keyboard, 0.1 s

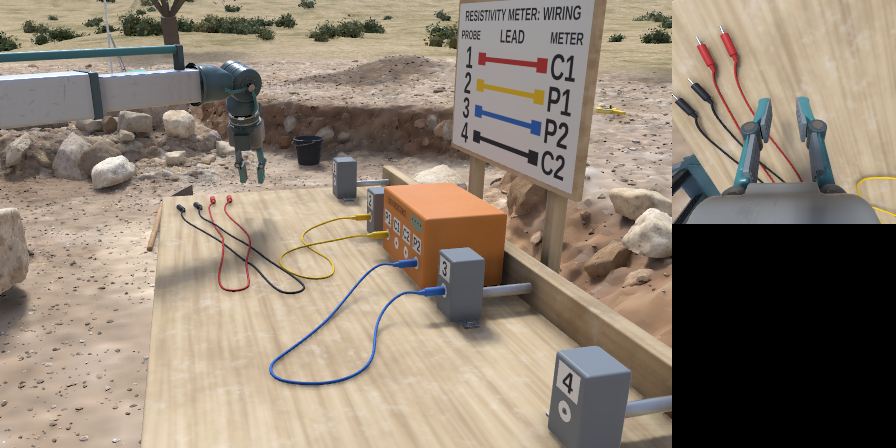R -188 323 1378, 4 94 34, 99 0 -10, 28. Base. Camera 411, 0 30 95, 100 0 0

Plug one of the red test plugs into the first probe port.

> a13 f4 w14 q4
